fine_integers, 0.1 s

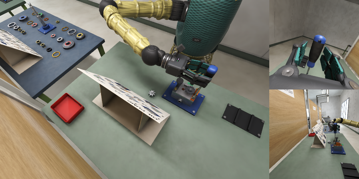R 738 67 265, 7 100 -4, 100 -7 1, 54. Base. Camera 1113 -21 674, -44 -29 -85, -43 90 -8
73785,6681,26506,-12825,-12141,-12510,5392,0,0,0

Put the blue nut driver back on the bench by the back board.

73803,6620,26497,-12754,-12079,-12561,1393,4,15,2
